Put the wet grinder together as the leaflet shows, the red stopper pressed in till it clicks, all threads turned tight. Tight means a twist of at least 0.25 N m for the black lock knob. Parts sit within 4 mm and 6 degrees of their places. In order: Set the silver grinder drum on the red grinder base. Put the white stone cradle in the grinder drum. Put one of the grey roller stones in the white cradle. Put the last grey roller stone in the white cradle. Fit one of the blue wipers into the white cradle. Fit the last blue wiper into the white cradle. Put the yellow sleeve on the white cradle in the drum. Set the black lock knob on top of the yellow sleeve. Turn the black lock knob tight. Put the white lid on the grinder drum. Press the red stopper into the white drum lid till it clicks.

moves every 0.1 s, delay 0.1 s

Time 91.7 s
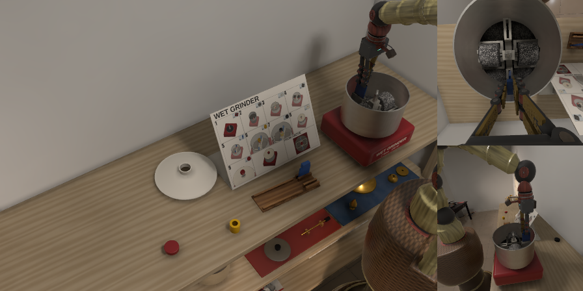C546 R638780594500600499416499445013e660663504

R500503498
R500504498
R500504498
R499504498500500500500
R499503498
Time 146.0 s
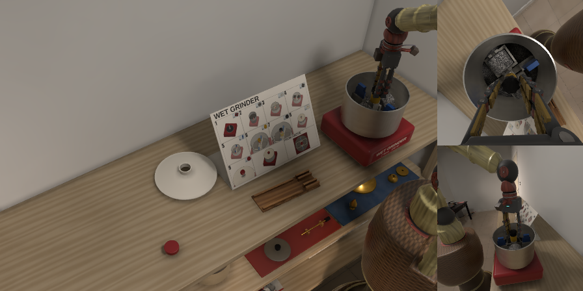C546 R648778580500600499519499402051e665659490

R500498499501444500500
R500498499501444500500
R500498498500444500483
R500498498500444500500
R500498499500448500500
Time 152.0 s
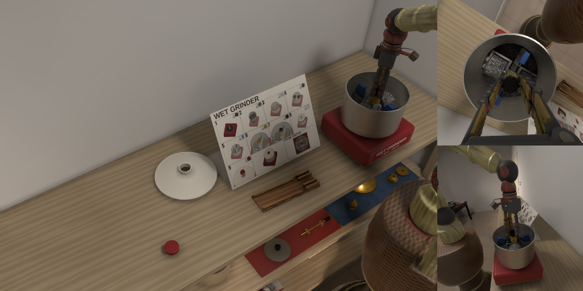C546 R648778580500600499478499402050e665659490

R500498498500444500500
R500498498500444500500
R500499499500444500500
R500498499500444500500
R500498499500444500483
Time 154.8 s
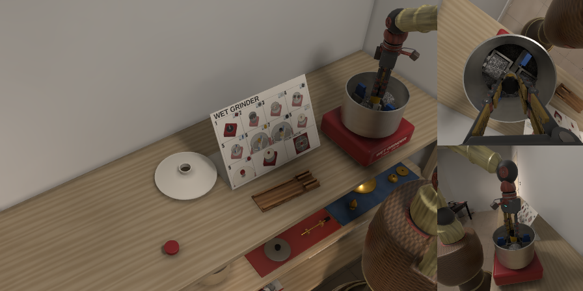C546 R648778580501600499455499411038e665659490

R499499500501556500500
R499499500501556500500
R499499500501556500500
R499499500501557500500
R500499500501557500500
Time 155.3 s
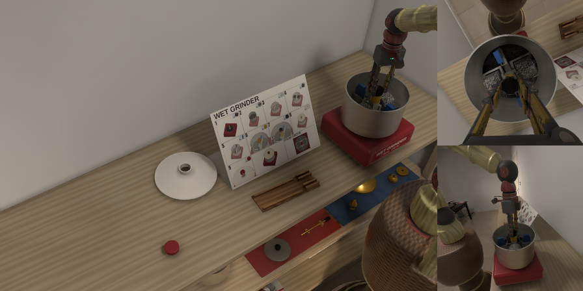C546 R648778580500600498400500493038e665660490

R500499501501556500500
R500499501501556499500
R500499500501556499500
R501499500501556499500
R501499500501556499500
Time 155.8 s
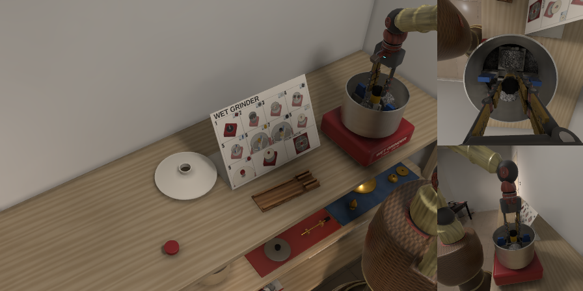C546 R647778580500600499443501582038e665660490

R501499500500557500500
R501499500500557500500
R501499500500556500500
R501499499500556500512
R501499499500556500500
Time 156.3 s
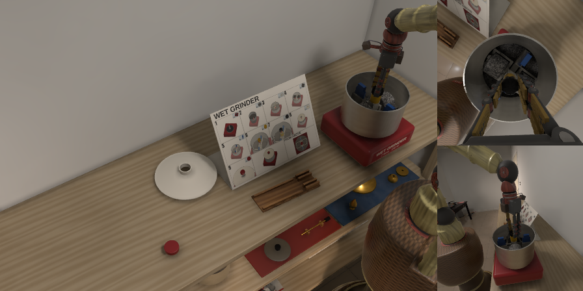C546 R647778580500600499543501590038e665660490

R501499499500549500500
R501499499500510500500
R500498498500468499500
R500498498500448499500
R499498498500444500500
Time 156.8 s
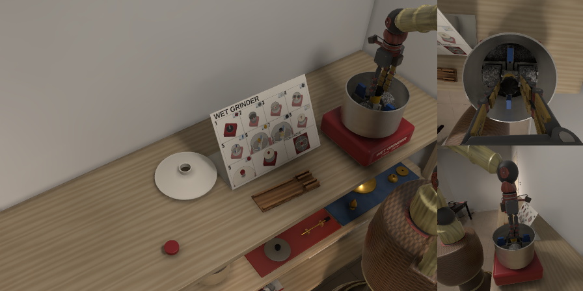C546 R648778580500600499573500568050e665660490

R500498498500444501500
R500498498500444500500
R501498498500444500500
R500498498500443500500
R500498498500443500500
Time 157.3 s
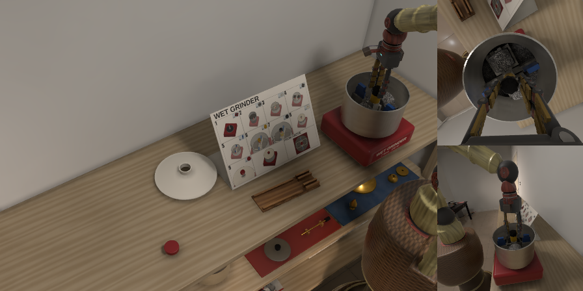C546 R647778580500600499469501595050e665659490

R500498498500444500500
R500499498500444500500
R501499499500444500500
R501498499500444500500
R501498498500444500500
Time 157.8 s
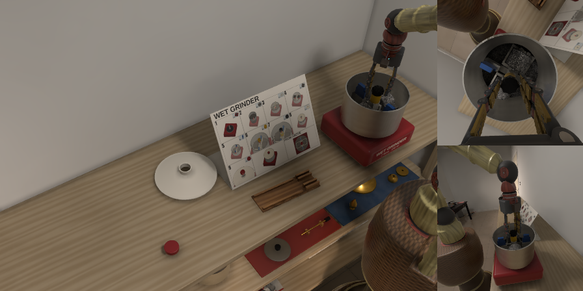C546 R647778580500600499405501531050e665659490

R500498498500444500500
R500498498500444500500
R500498499500444500500
R500499499500444500500
R500499499500444500500
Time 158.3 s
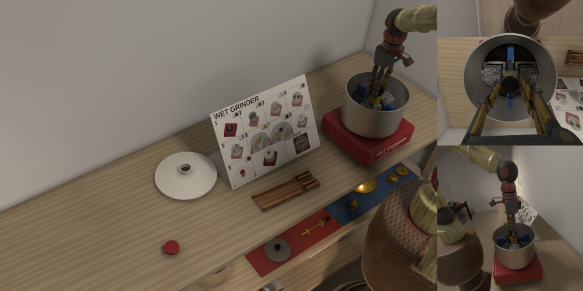C546 R648778580500600499425499433050e665659490

R500498499500444500500
R501498498501444500500
R501498498501444500500
R500498498500444500500
R500498499500444500500
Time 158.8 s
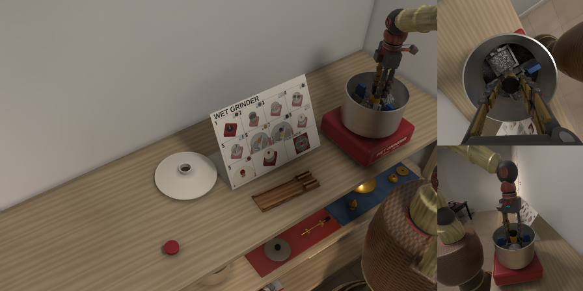C546 R648778580500600500530499404050e665659490

R500499499500444500500
R500499499500444500483
R500498498500444500500
R500498498500447500500
R500498498500467500500
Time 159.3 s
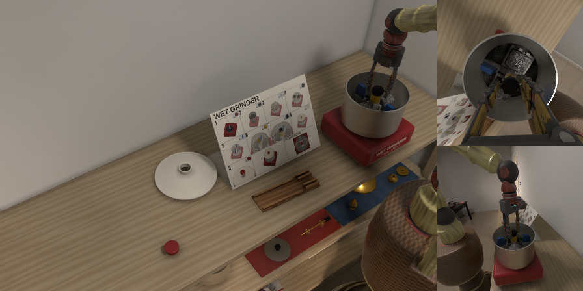C546 R648778580500600499594499467049e665660490

R500498499500488500500
R500498499
hold
R500498499501500500494
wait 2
R500498499500523500500
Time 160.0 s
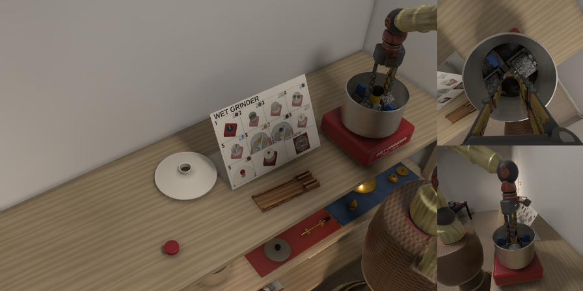C546 R648778580500600499600500497038e665660490

R500498499500546500500
R500498499501556500500
R500498499501557500500
R500498499500557500500
R500498499500554500500
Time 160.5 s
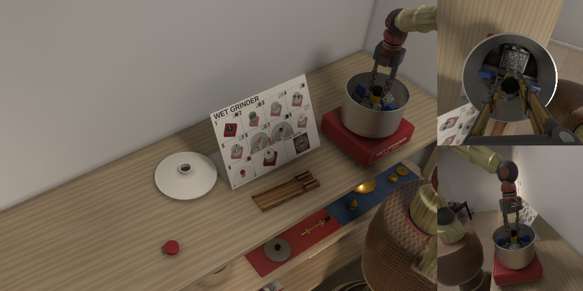C546 R648778580500600499572499430038e665660490

R500498499501541500500
R499498499501528500500
R499498499500521500500
R499498499500519500500
R499498499501519500500
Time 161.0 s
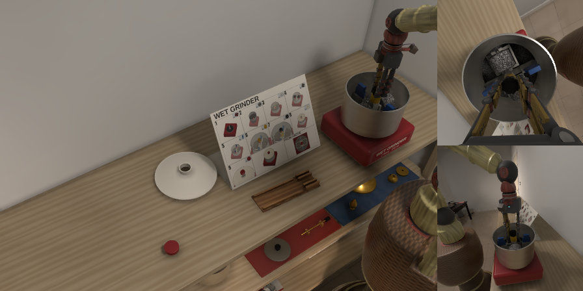C546 R648778580500600499508499400038e665660490

R499498499500520500500
R499498499500523500500
R499498499501527500500
R499498499501529500500
R499498499500529500500
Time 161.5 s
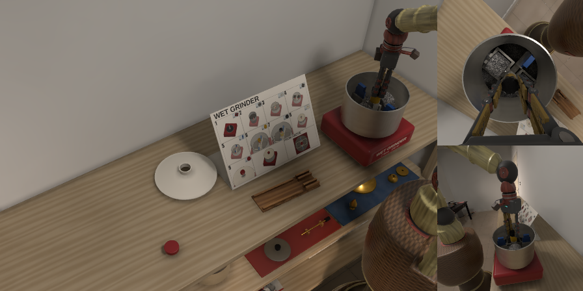C546 R648778580500600499471499404038e665660490

R499498499500528500500
R499498500501528500500
R499498500501529500500
R499498500501529500500
R499498500501529500500
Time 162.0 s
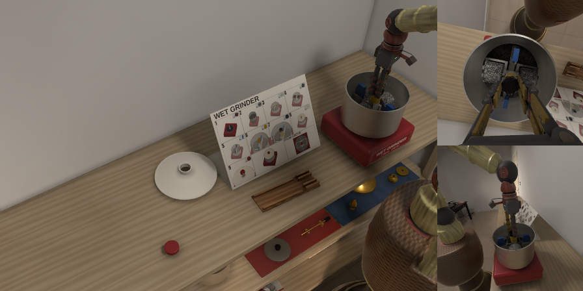C546 R648778580500600499427499431038e665660490

R499498500501529500500
R499498500501529500500
R499498500501528500500
R500498500501528500500
R500498500501528500500
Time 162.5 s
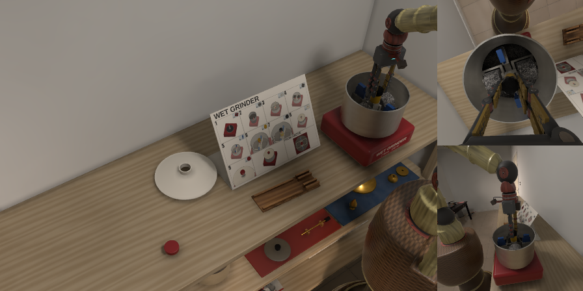C546 R648778580500600499403500477038e665660490

R500498500501522500500
R500498500500515500500
R501498499500494500500
hold
hold
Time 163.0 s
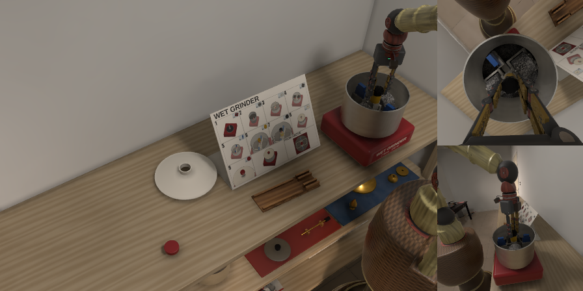C546 R648778580500600499400500502038e665660490

hold
hold
R501498498501502500500
R501498498501506500500
R501498498500509500500
R501498499500509500500
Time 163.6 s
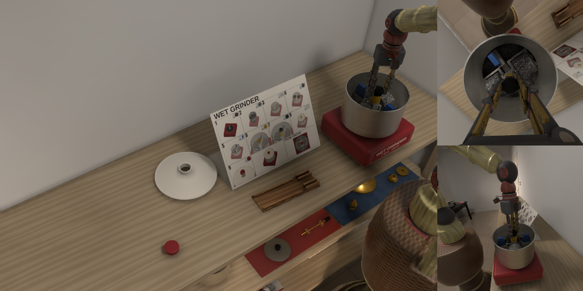C546 R648778580500600499400500502038e665659490

R501498499500508500500
R501498499500506500500
R501498499500505500500
R501498499500505500500
R501498498500505500500
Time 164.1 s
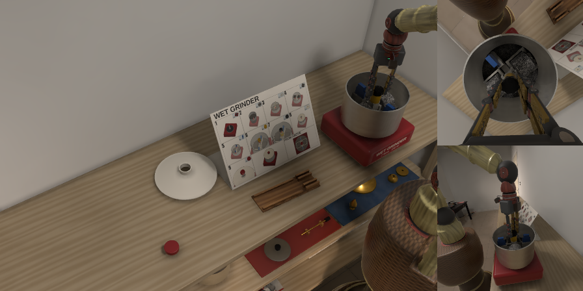C546 R648778580500600499401500511038e665659490

R501498498500505500500
R501498499500505500500
R501498499500505500500
R501498499501506500500
R501498499501506500500
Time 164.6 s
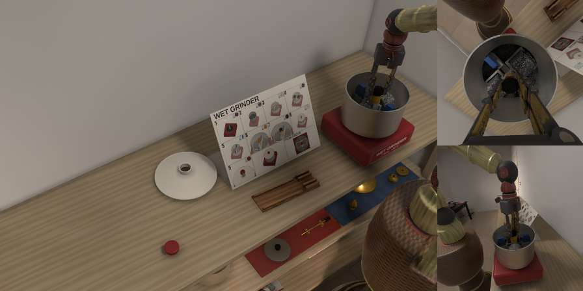C546 R648778580500600499401500515038e665659490

R501498499500505500500
R501498499500505500500
R501498499500506500500
R501498499500506500500
R501498499500505500500
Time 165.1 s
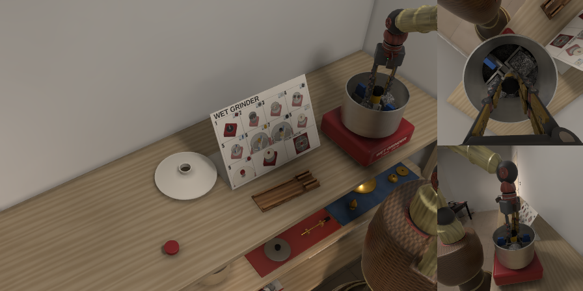C546 R647778580500600499402500521039e665659490

R501498499500505500500
R501498499501506500500
R501498500501506500500
R501498500500506500504
R501498500500505500500
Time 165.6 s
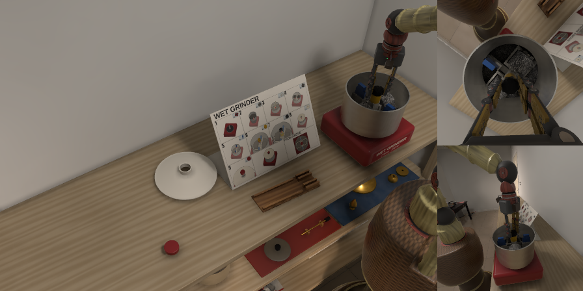C546 R647778580500600499403500526039e665659490

R501498499500505500500
R501498499501505499500
R501498499500505499500
R501498499500505500500
R501498499500508500500
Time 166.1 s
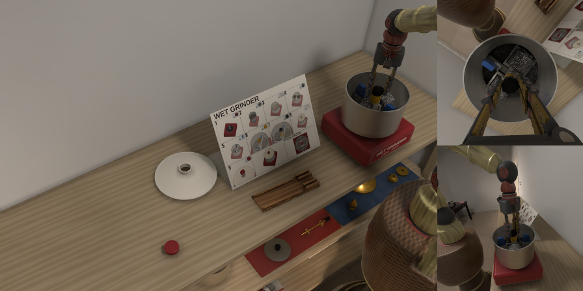C546 R647778580500600499405500530040e665659490

R501498499500510500500
R501498498500510500500
R500498497500509500500
R499498497500509499500
R499499497500510500500
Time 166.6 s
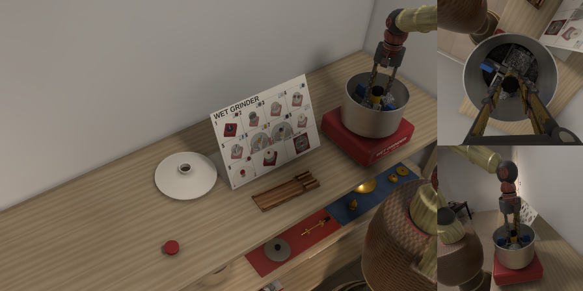C546 R648778580500600499410500544040e665659490

R499499498500509500500
R500499498500509500500
hold
R500499498500503501500
hold
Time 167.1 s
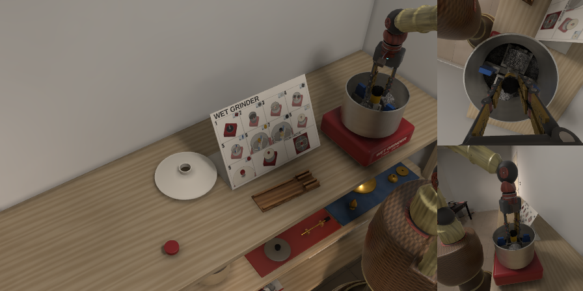C546 R648778580501600499416501554039e665659490

hold
R500499498500521500500
R500499499500541500500
R500499500500550500500
R502498500501550500500
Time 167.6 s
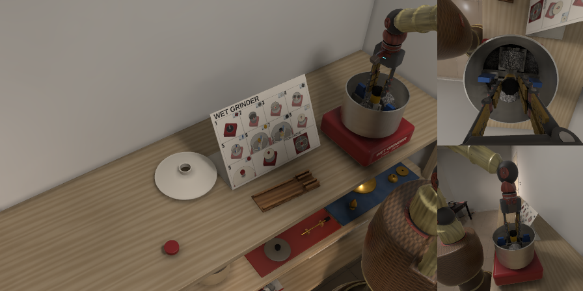C546 R647778579500600498441501581039e665660490

R503498500501550500500
R501498499500484500490
hold
hold
hold
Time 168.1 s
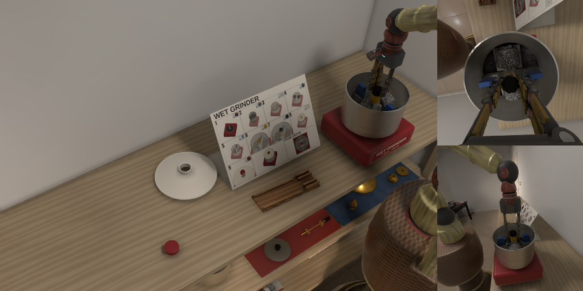C546 R648778580500600498453502588039e665660491

R497499497500499500504
R497499497500500501500
R497499497500504501500
R497499497500507501500
R497499498500509501500
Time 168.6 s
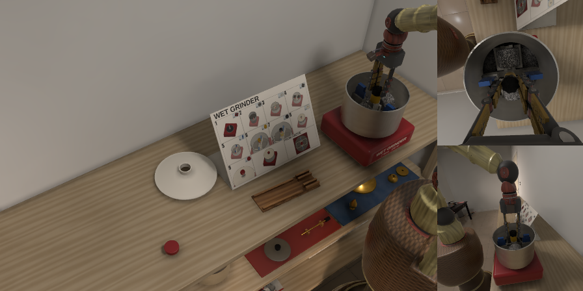C546 R648778580501600499456502590039e665660490

R498499498500509501500
R498499498500507501500
R498499498500505500500
R498499498500504500500
R498499498500504501500
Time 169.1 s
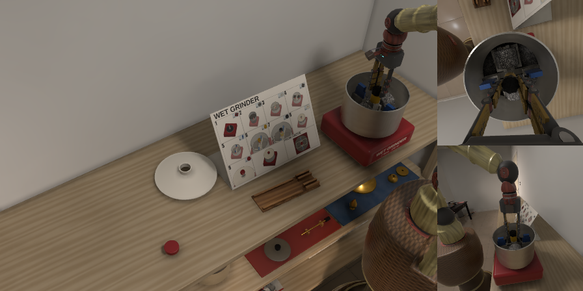C546 R648778580501600499464502593039e665660490

R498499498500504501500
R498499498500504501500
R498499498500505501500
R498499499500505501500
R498499499500504500500
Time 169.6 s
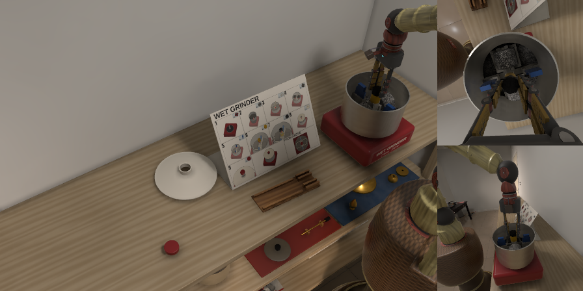C546 R648778580500600498469502595040e665660490

R499499499500504500500
R499499499500504500500
R499499499500505501500
R499499499500508501500
R499499499500509500500
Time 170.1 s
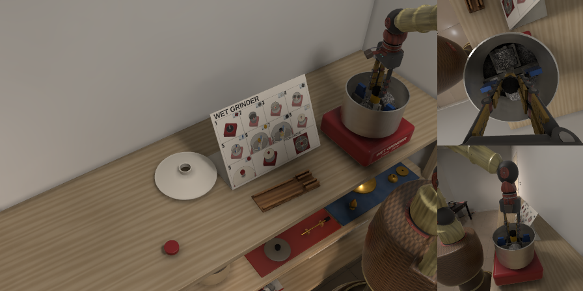C546 R648778580500600498474502597040e665660491

R499499499500507500500
hold
R499499499500504500500
R500499499500504500500
R500499499500504500500
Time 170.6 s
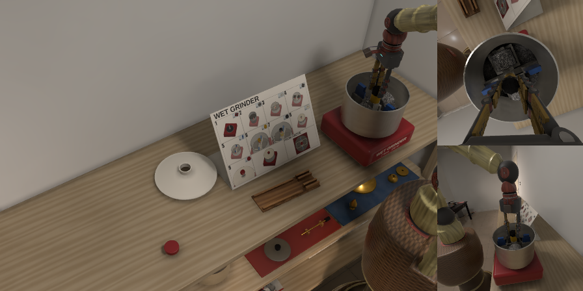C546 R647778580501600498482502598039e665660491

R500499499500506500500
R500499499500508500500
R500498499500509500500
R500498499501509500500
R501498499501510500500
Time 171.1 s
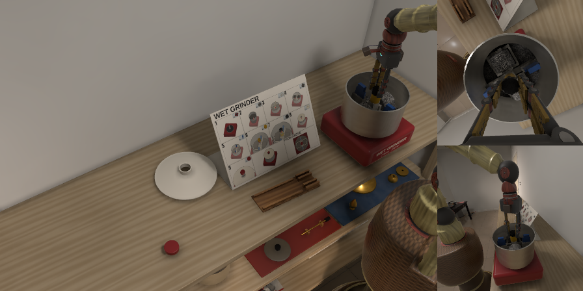C546 R647778580500600498493502600039e665660491

R501498499500510500500
R501498499500509500500
R502498499501509500500
R502499499501508500500
hold
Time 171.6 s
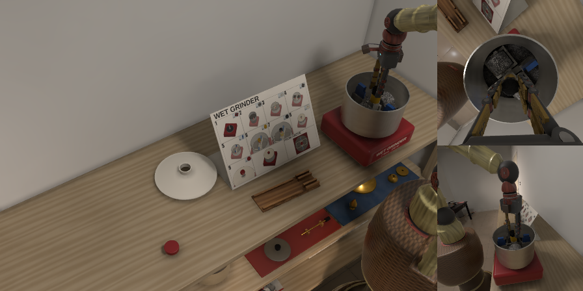C546 R647778580499600498508502600039e665660491

R503498498500502499500
hold
hold
R503498498500520499500
R503499498499540499500
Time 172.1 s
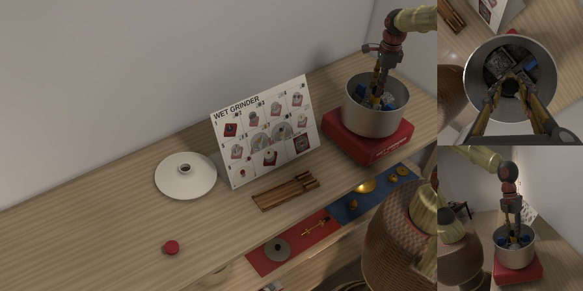C546 R647778580499600499513501599038e665660490

R503499498499549499500
R499498499501486500490
R498498500
R498498500501477500500
hold
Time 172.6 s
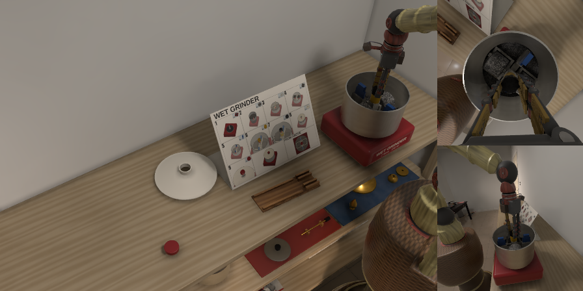C546 R648778580500600499526501597039e665660490

R496498500500499501504
R496498500500500501500
R496498500500503501500
R496498500501507501500
R496498500501510501500
R497498500501509501500
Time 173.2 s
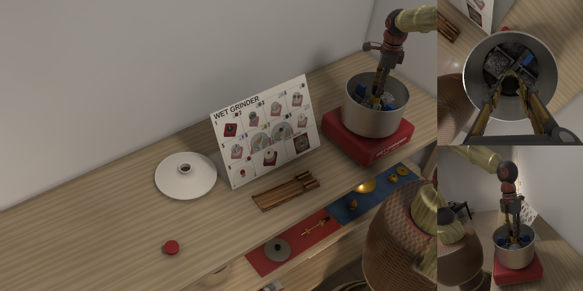C546 R648778580500600499529501596039e665660491

R497498500501506501500
R498498500501505501500
R498498500501504501500
R498498500501504501500
R498498500501504501500
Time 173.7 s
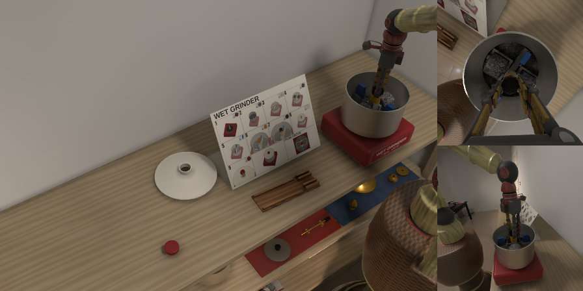C546 R648779580500600499538501593040e665660491

R498498500500505501500
R498498500500507501500
R498498500501509501500
R498498500501509501500
R498498500501509500500
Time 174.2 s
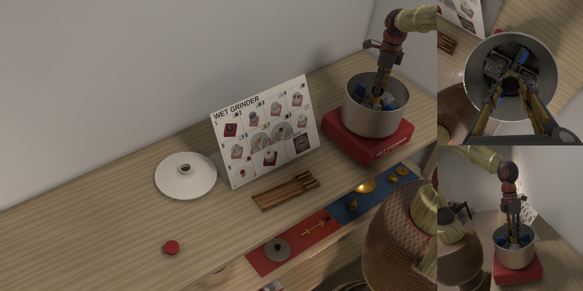C546 R647779580500600498547502588040e665660491

R499498500501507500500
R499498500501505501500
R499498500501504501500
R499498500501504500500
R499498500501504500500
